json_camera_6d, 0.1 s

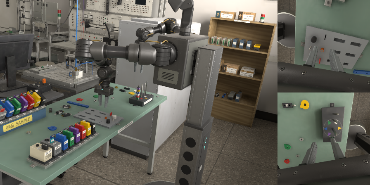R -4 -167 2171, -9 95 31, 96 17 -24, 39. L -222 75 1737, -10 94 31, -89 -22 41, 32. Base. Camera 761, 9 -95 -31
{"right": {"position": [-0.004, -0.167, 2.171], "rotation": [0.281, -0.276, 0.919, 0.956, 0.170, -0.241], "gripper": 0.039}, "left": {"position": [-0.222, 0.075, 1.737], "rotation": [-0.453, 0.238, -0.859, -0.886, -0.224, 0.405], "gripper": 0.032}, "base": [0.000, 0.000, 0.000]}

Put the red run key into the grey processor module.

{"right": {"position": [-0.004, -0.167, 2.171], "rotation": [0.281, -0.276, 0.919, 0.956, 0.170, -0.241], "gripper": 0.039}, "left": {"position": [-0.196, 0.066, 1.799], "rotation": [-0.453, 0.241, -0.858, -0.886, -0.227, 0.404], "gripper": 0.032}, "base": [0.000, 0.000, 0.000]}
